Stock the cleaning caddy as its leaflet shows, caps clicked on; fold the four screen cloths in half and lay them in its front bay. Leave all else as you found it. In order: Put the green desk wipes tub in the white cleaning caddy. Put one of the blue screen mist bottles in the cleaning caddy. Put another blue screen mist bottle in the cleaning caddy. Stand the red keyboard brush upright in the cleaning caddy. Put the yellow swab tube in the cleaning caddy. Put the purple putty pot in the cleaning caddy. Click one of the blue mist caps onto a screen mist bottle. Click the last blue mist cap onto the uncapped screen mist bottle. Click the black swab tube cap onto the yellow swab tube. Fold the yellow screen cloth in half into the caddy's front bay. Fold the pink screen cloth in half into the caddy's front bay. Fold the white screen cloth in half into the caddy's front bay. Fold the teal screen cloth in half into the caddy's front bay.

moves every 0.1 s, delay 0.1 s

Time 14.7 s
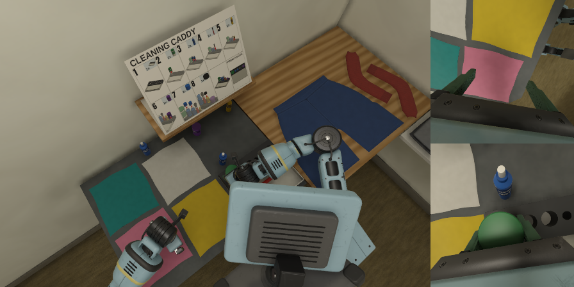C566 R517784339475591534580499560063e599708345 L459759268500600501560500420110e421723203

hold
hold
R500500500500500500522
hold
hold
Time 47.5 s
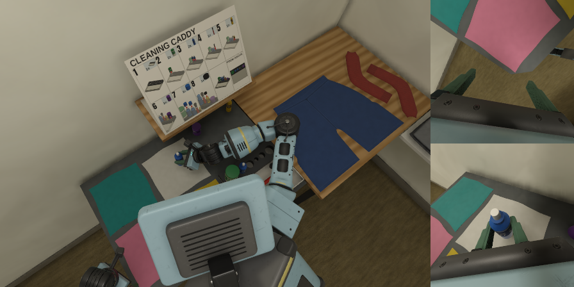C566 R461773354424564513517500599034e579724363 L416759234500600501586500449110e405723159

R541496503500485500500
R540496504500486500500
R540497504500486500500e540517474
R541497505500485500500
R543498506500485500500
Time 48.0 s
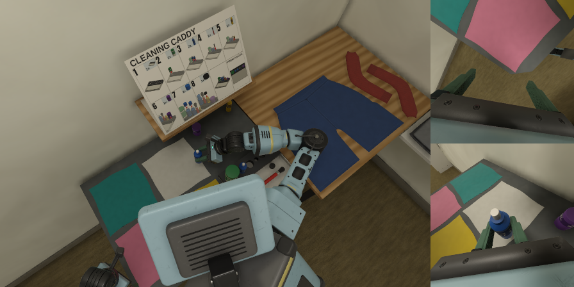C566 R483772356424564492491500600034e603735349 L416759234500600501586500449110e405724159

R542498509500485501500
R541500511501485500500
R541501513501485499500
R542502514500485499500
R542502515500485500500
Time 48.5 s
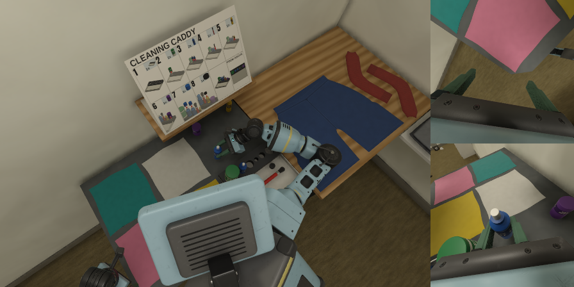C566 R506771361428564472464500593034e612743339 L416759234500600501586500449110e405724159

R542502515500485500500
R543502510500485499500e504500495
R543503504500486499500e505499494
R539504491501490499500e511505484
R533505478e517509473
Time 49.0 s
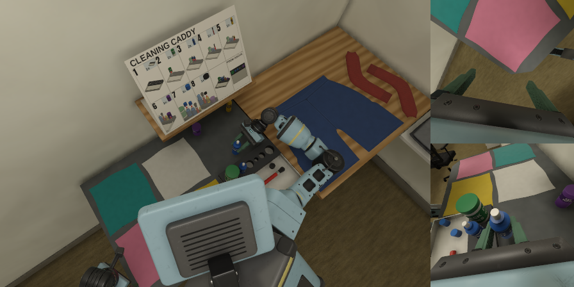C566 R528772365437563455441500581034e616745333 L416759234500600501586500449110e405724159

R527505472
R521505473
R513507481
R507510490
R503508496
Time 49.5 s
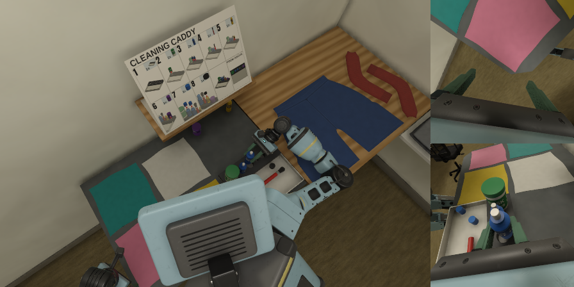C566 R540775352439564454440500580034e623750320 L416759233500600501586500449110e405724159

R501504499
hold
hold
hold
R502500500
R503501500
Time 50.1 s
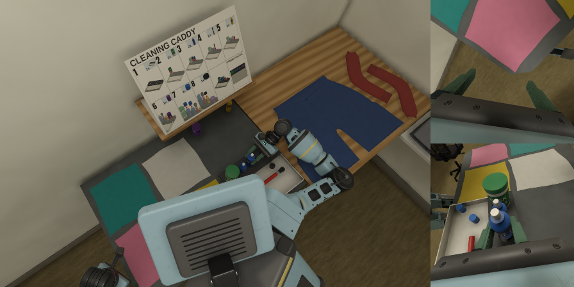C566 R540777352439564454440500580034e623750319 L416759234500600501586500449110e405724159

R504503500
R503504500
R502505500
R500506500
R500506500
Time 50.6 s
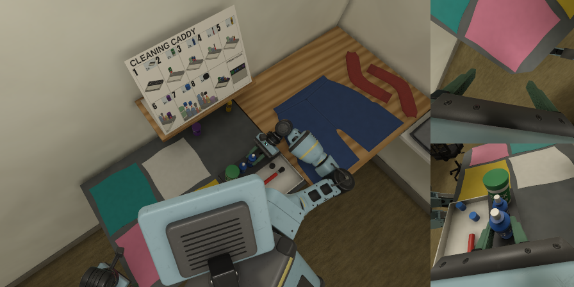C566 R542779352439564454440500580034e624751318 L416759234500600501586500449110e405724159

R500505500
R500505500
R500506500
R500506500
R500506500e500497501
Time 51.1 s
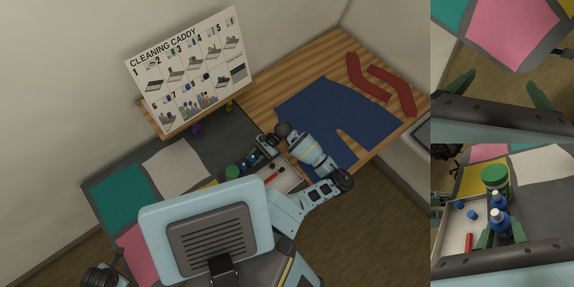C566 R542782352439564454440500580034e623751318 L416759234500600501586500449110e405724159

R500505500
R500505500
R500506500
R500506500
R500505500
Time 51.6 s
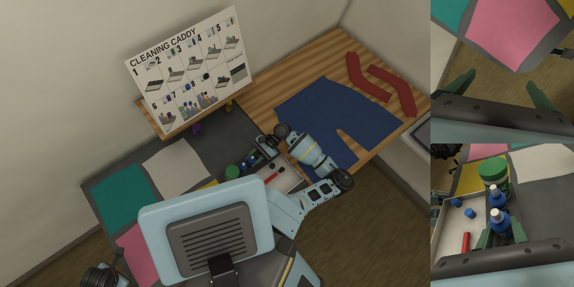C566 R542786352439564454440500580034e624751318 L416759234500600501586500449110e405723159

R500505500
R500506500
R500500500
hold
hold
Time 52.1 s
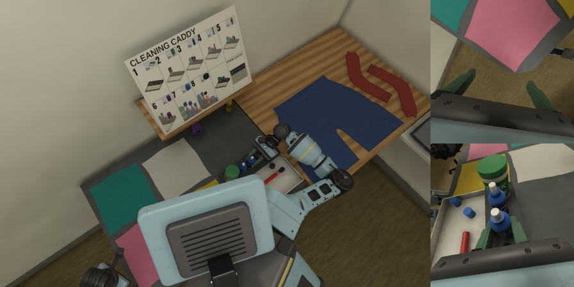C566 R542786352439564454440500580034e623751318 L416759234500600501586500449110e405723159

hold
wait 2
R500500500499500500516
hold
R500500500500500500500
hold
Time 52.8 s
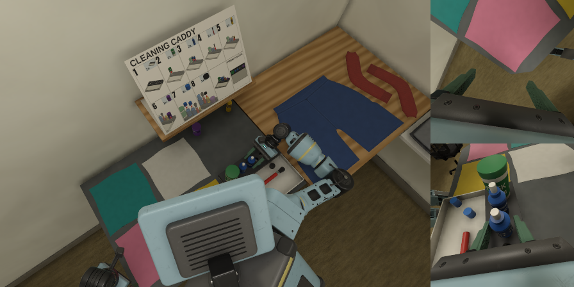C566 R542786352439564453440500580050e623751318 L416759234500600501586500449110e405723159

hold
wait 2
R507493505
R515485511
R523478516
R527476517500501499500
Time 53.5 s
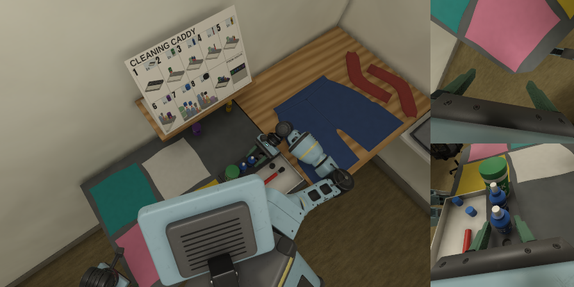C566 R546782355439564454440500580050e624750318 L416759234500600501586500449110e405723159

R523481512497505496500
R515490505493509493497e505490496
R509496500491512492500e506488494
R507499499490513491500
R507499499490513490500
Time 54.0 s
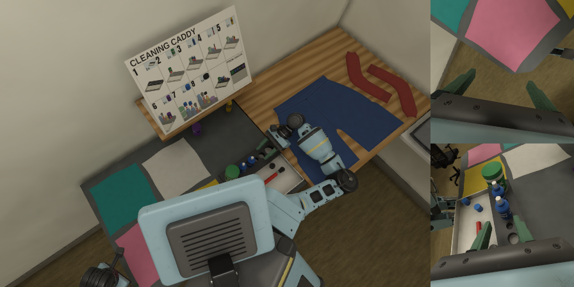C566 R555775359439566456453514587047e626745316 L416759234500600501586500449110e405723159

R507499499490514490500
R507499498490514491500
R507499497490513491497
R507499497490513491497
R507500497490513490500
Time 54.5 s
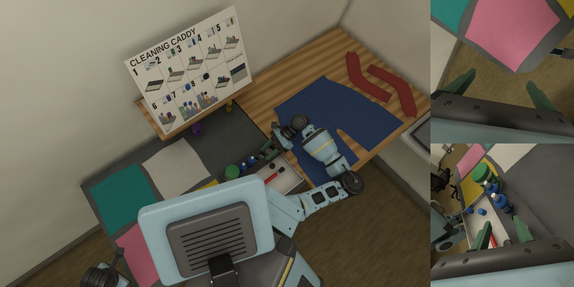C566 R559774358440569459480537591044e628741313 L416759233500600501586500449110e405723159

R508500497490513490500
R508499497490514491500e504487494
R507499497491514491500e504490492
R507499497491513490500e502499494
R508500497490513490500e501501496
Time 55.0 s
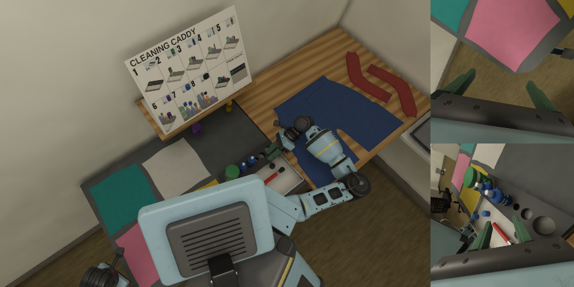C566 R563774356442572462511553584044e630736309 L416758233500600501586500449110e405723159

R508500497490513491497
R507500497490513491500e502495495
R507500497490513491500e502501496
R507501497490513490500e501501497
R507501496490513490500
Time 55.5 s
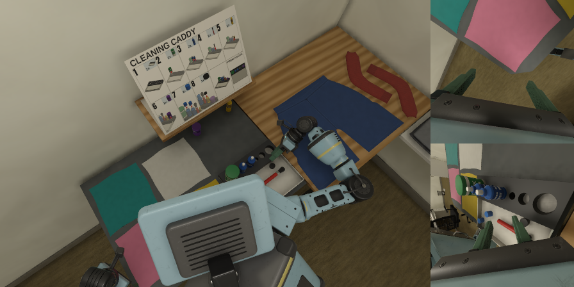C566 R567774355446575462540563567041e631736307 L416759233500600501586500449110e405723159

R507501496490514491500e502493495
R507502496490514491500e501504496
R506502497490513491500e501502496
R504502497490514492497e501496497
R504502497490514492500e502496495
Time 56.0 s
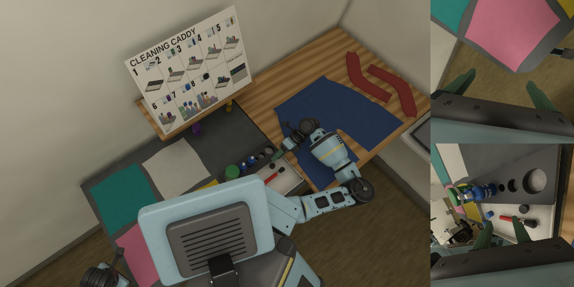C566 R570774353449577461565564541041e632734305 L416759234500600501586500449110e405723159

R504502497490514493500e501506495
R504503497490514493500e501504495
R504504497490515492500e501498496
R504504496490515492500e502494494
R504504496491514493500e501499495
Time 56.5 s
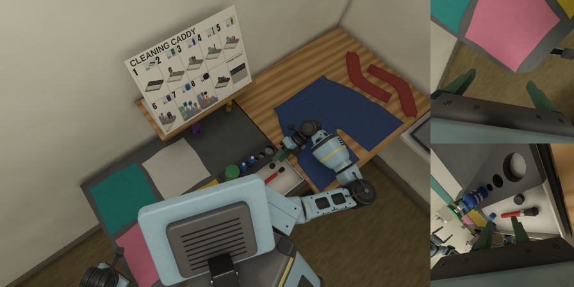C566 R572776351449577461581558509038e632734302 L416759234500600501586500449110e405723159

R503503497491514493500e501506494
R503504497490514493500
R503505496490514493500
R503504496490515492500e501500495
R503504497490515492500e500508496
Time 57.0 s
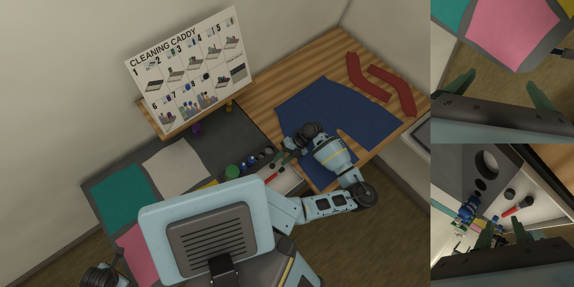C566 R574778349449577461586546477038e633734299 L416759234500600501586500449110e405723159

R503504497490514493500
R504505497490514493500
R503505496490514493500
R503504496490515492500e500505496
R503504496490515492497e500507495
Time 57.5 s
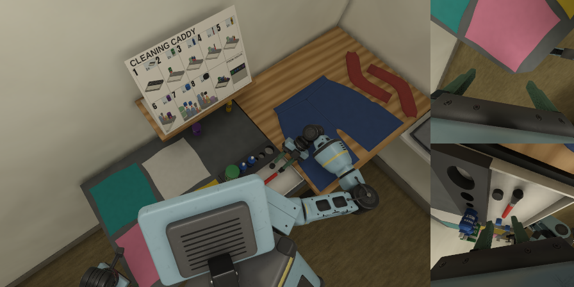C566 R576781347449577461581527447038e633735297 L416759234500600501586500449110e405723159

R503504497490514493500e501500495
R503504497490514493500e501495497
R503504497491513493500e500503497
R503503497493511494500e500509495
R502503498495508496500
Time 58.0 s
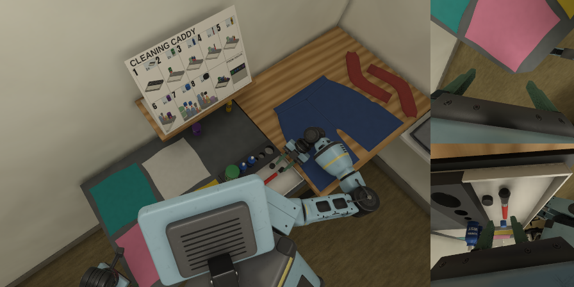C566 R578783345449577461566506425035e633737295 L416759234500600501586500449110e405724159

R501502499496506497500
hold
hold
R498504498500501500500
R495508494
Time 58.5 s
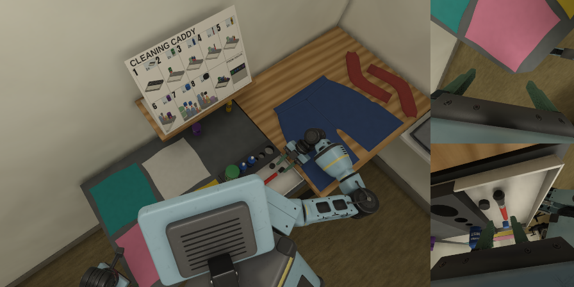C566 R578783345449577461560500420035e633736294 L416759234500600501586500449110e405724159

R492512491500502500500
R490515490500502501500
R490517490500503501500
R490517490501503500497
R491515491
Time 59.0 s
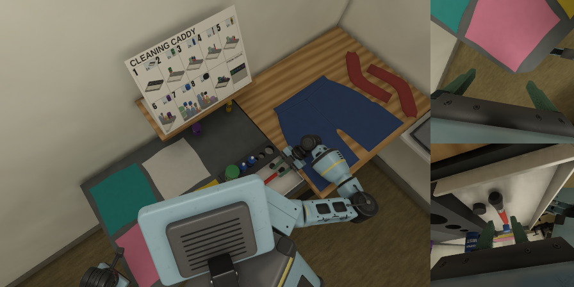C566 R574791340447576463557500418035e633740290 L416759234500600501586500449110e405724159

R491513493500500500500
R493511496
R496508497
hold
hold
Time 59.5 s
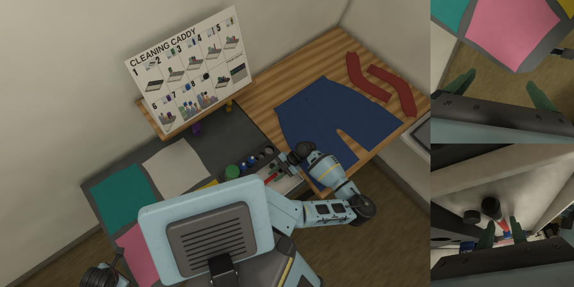C566 R570797337447576464556500417032e633742289 L416759234500600501586500449110e405724159

R500500500
hold
R500500500500500500495
hold
R500500500500500500495
hold
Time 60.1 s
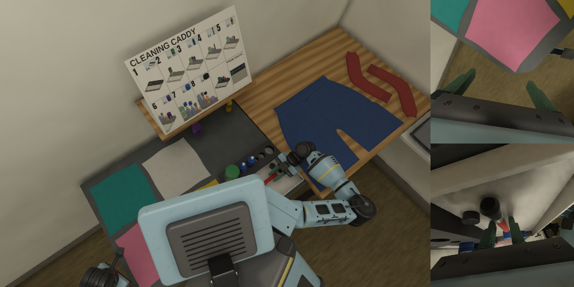C566 R570797337447576464556500417023e633742289 L416759234500600501586500449110e405724159

R500500500500500500495
hold
R500500500500500500495
hold
R500500500500500500495
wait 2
R501490502
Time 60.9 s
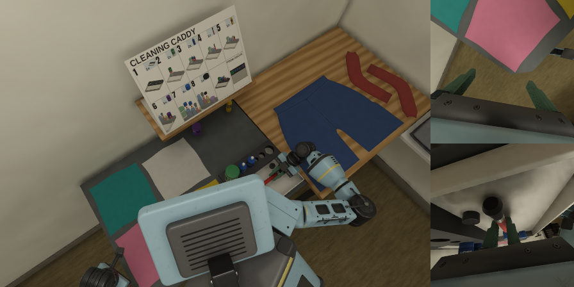C566 R570797337447576464556500417017e633742289 L416759234500600501586500449110e405724159

R503478503
R504466505
R505460506500499500500
R504469506504495501500
R502482505509491503500
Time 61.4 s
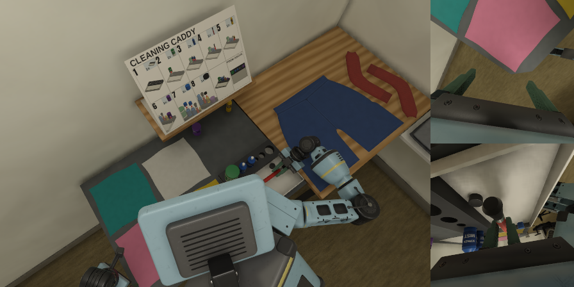C566 R572782340447577464557501418017e634736290 L416759233500600501586500449110e405723159

R501490505512489504500
R502493504513488504500
R502494504513487503500
R501494505513487503500
R501495505513487504500
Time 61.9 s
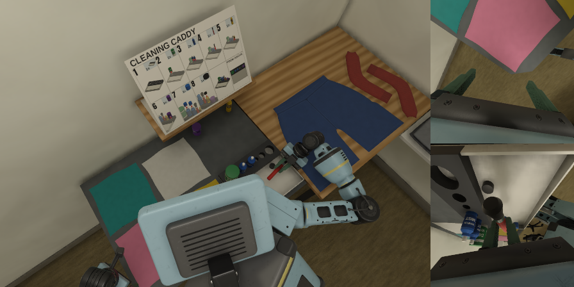C566 R573777342450581470573521435017e634739289 L416759233500600501586500449110e405724159

R501495505513488504500
R501495505513488504500
R501495505513487504500
R501495505513487503500
R500495505513488503500
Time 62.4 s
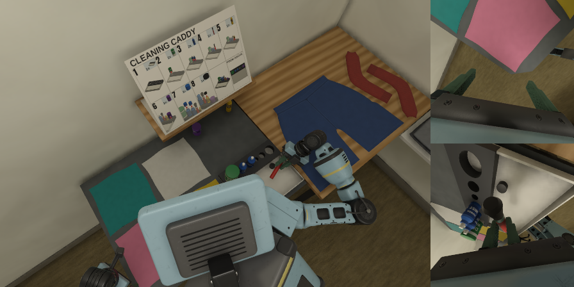C566 R573774344450584478583540461017e633744288 L416759234500600501586500449110e405724159

R499495505513488504500
R499495506514487504500
R499496506514487504500
R498497505513488504500
R497497505513488503500
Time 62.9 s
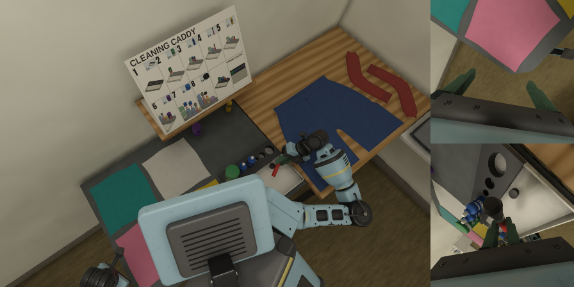C566 R573772347448584487585552493017e631749288 L416759234500600501586500449110e405724159

R497496505513487503500
R496497505513487504500
R496498505513487504500
R496498505513488503500
R495498505513488503500
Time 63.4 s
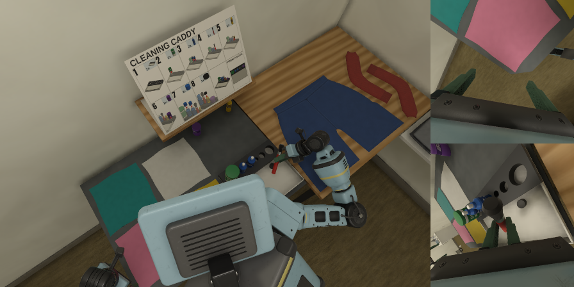C566 R571771350445583495580555526017e630755288 L416759234500600501586500449110e405724159

R494498505513487504500
R494499505513487504500
R494499505513488504500
R493499505513488504500
R492499505513487503500
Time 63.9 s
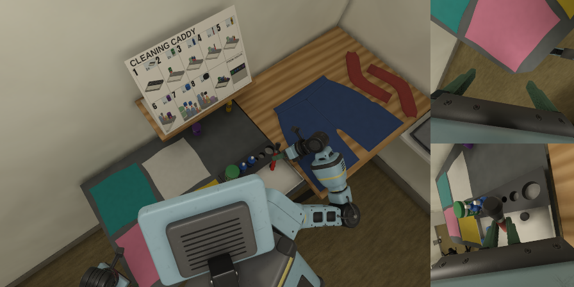C566 R568770353440580501566550556017e627762289 L416759234500600501586500449110e405724159

R492499505513487503500
R492499505513487504500
R492500505513487504500
R492500505514488504500
R493499504514488504500
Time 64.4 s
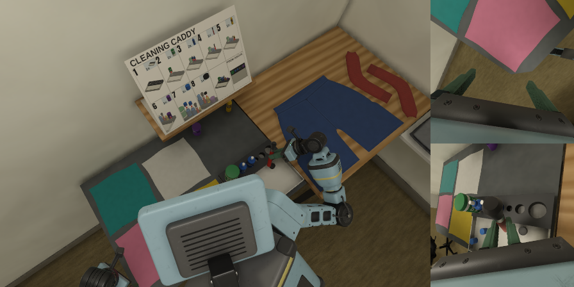C566 R564770355434575504546537581017e623768291 L416759234500600501586500449110e405724159

R493499503513487504500
R493499504513487503500
R493500504513488503500
R493500503513488504500
R494499502513487504500
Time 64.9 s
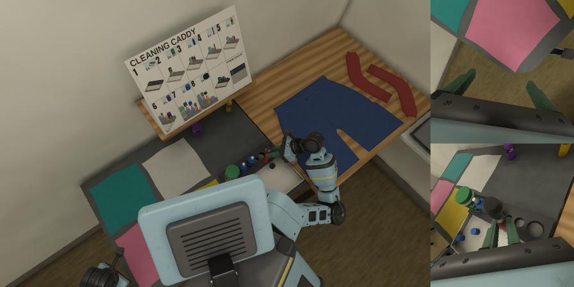C566 R560770357428569505524517596017e619774293 L416759234500600501586500449110e405724159

R494500503512488503500
R490501504510491503500
R487503504507493502500
R486505503504496501500
R487507502
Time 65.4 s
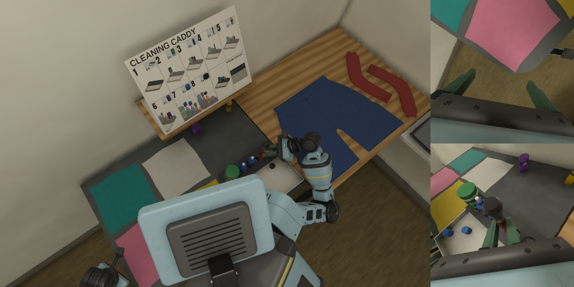C566 R555771359424564504505500600017e616778296 L416759234500600501586500449110e405724159

R492505501
hold
R500500500
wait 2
R500502499
R500504499
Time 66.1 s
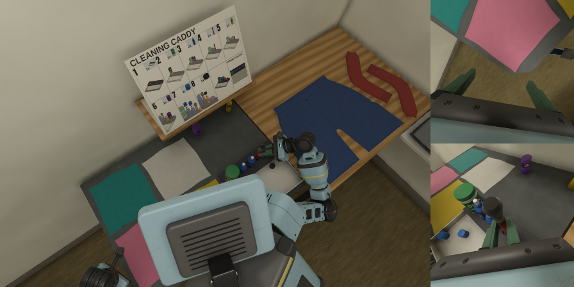C566 R552772359423564504505500600017e615779296 L416759234500600501586500449110e405724159

R500505499
R500505499
R499506498
R499506499
R500505500
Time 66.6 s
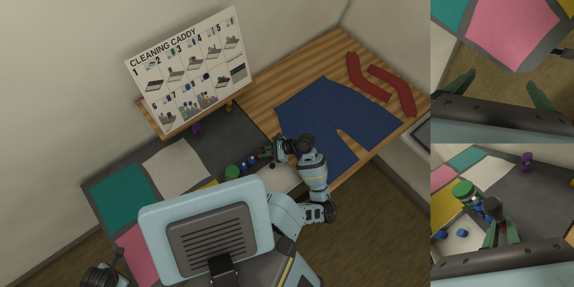C566 R552775359424564504505500600017e615780294 L416759234500600501586500449110e405724159

R500505500e496504498
R500506500
R500506500
R500500500 L500500500
hold
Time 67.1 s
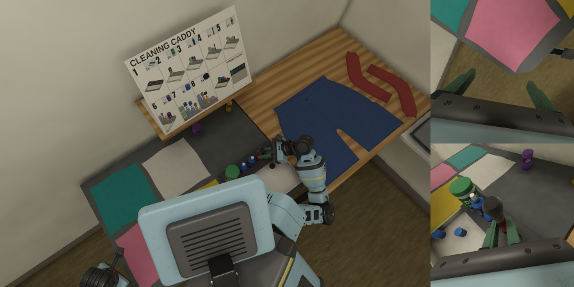C566 R552778359424564504505500600017e614781293 L416759233500600501586500449110e405723159

hold
hold
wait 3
R501500500
R502500500
R501502500
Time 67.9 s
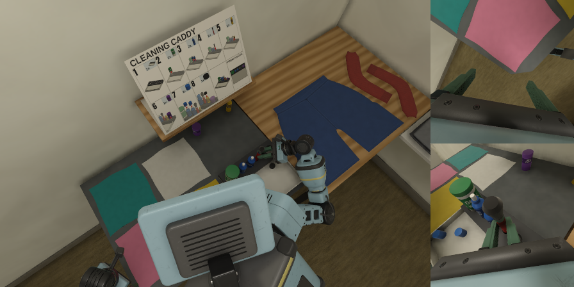C566 R552777359424564504505500600017e614781293 L416759234500600501586500449110e405723159

R500504500
R500506501
R500506501
R500505500
R500505500
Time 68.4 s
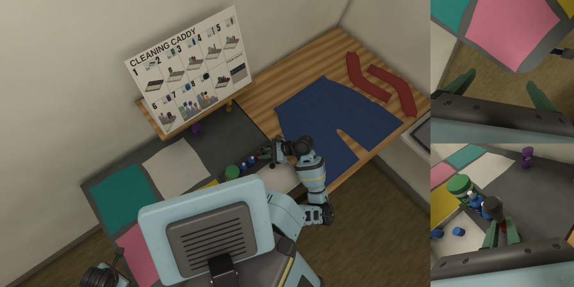C566 R552780359423564504505500600017e613782292 L416759234500600501586500449110e405723159

R500506500
R500506500
R500506500
R500506500
R500505500
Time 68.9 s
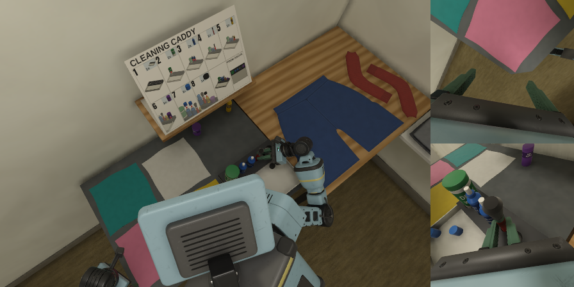C566 R552783359424564504505500600017e613783291 L416759234500600501586500449110e405723159

R500505500
R500506500
R500506500
R500500500
hold
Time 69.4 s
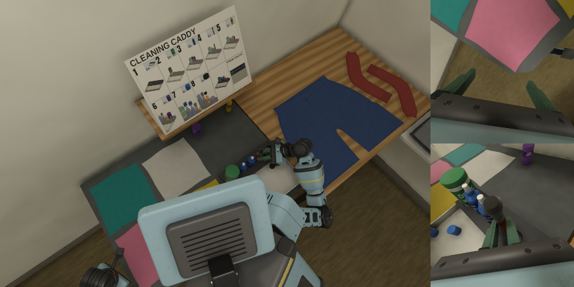C566 R552784359423564504505500600017e612783290 L416759233500600501586500449110e405723159

hold
hold
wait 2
R500500500500500500510
hold
hold
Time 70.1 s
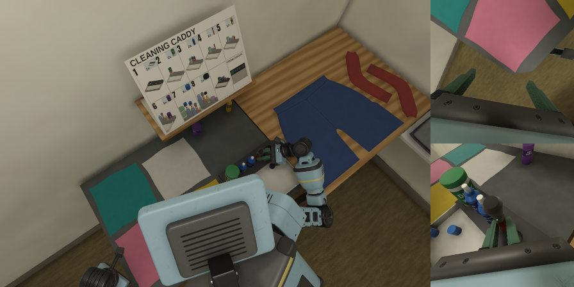C566 R552784359424564504505500600027e612783290 L416759234500600501586500449110e405723159

hold
hold
hold
hold
hold
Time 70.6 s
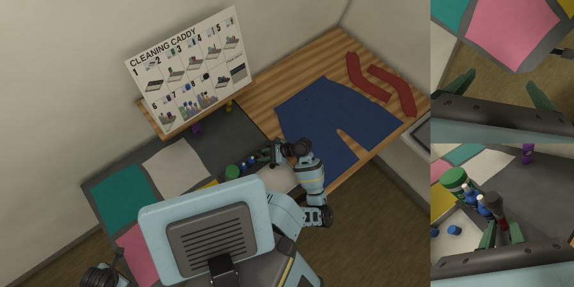C566 R552784359424564504505500600027e612783290 L416759234500600501586500449110e405723159

R509495500
R520489500
R529483503
R533480507500502500504
R527482512500508499500
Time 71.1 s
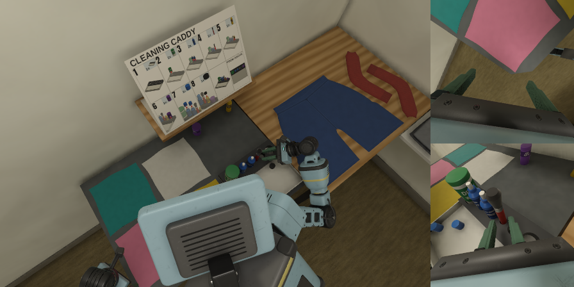C566 R561778360424564504506500600027e616779291 L416759233500600501586500449110e405723159

R516486517499514498506
R510487522499517498500
R508487525499518498504
R505489526500518498500
R501490528500518498504
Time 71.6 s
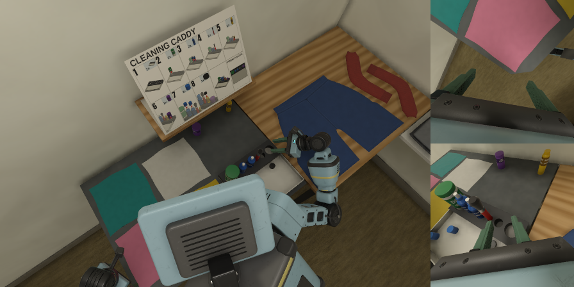C566 R569771370430567524532501595039e619775294 L416759234500600501586500449110e405723159

R493492532499517499500
R485494535499516499503
R477497537500515499500
R472500536500514499503
R470501535499513499500
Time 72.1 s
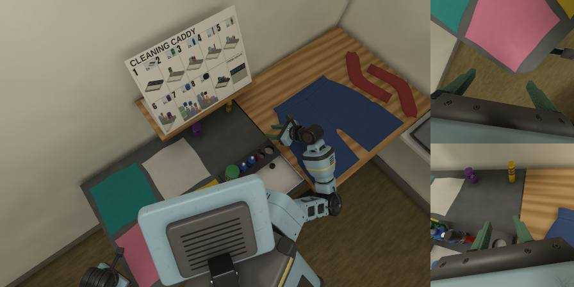C566 R562768388441569543559500581049e618771307 L416759234500600501586500449110e405723159

R470501535499513499504
R469501536500513499500
R469502535500512500500
R469504534500511500500
R469508532500509499500
